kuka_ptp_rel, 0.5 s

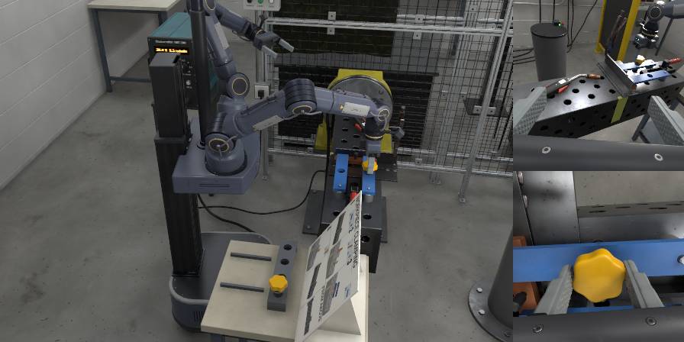R joints 7 51 23 70 -41 70 -148, 588 -175 187, 0 0 -100, -10 -99 0, 53. L joints 32 -24 -34 123 48 85 65, 263 339 426, 76 -57 -30, -58 -81 6, 110. Torso joints 520. Base. Camera 277 -1718 1177, -5 83 -55, 100 5 -2

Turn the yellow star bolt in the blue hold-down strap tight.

R: PTP_REL {A1 -2.26, A2 -0.63, A3 -4.28, A4 -0.10, A5 3.35, A6 -1.29, A7 20.46}
R: GRIP(42.8)
